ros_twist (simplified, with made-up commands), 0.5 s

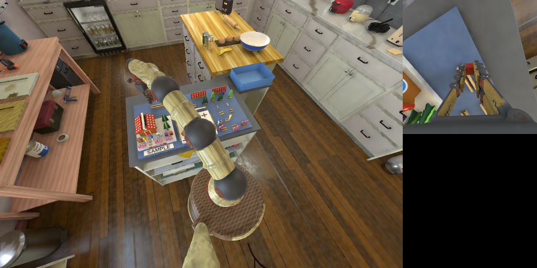R 853 6 74, 1 0 -100, 70 -71 1, 18. Base. Camera 36 151 836, 39 -31 -87, -62 -79 1

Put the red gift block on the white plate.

twist: {linear: {x: -0.149, y: -0.075, z: 0.132}, angular: {x: 0.00, y: -0.06, z: 0.17}}
gripper: {position: 0.000}
cmd_vel: {linear: {x: 0.000, y: 0.000}, angular: {z: 0.000}}
